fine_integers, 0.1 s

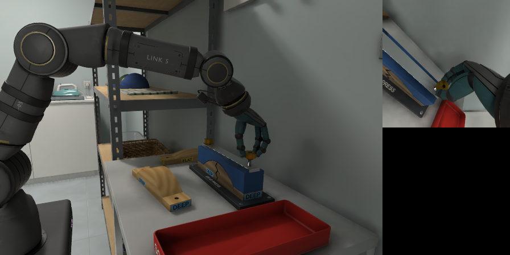R 582 -106 943, 0 0 -100, 100 0 0, 21, tips 13 22 104, 17 55 105, 3 56 105. Base. Camera 229 -571 1118, 39 90 -20, 92 -40 1
58200,-10596,94349,22163,22245,-63,2139,1325,2156,10427,1733,5542,10509,298,5568,10497,0,0,0

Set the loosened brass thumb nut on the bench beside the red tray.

55520,-11016,95510,22165,22243,-54,642,1415,3661,10020,1691,4498,10198,328,4955,10290,16,-7,2
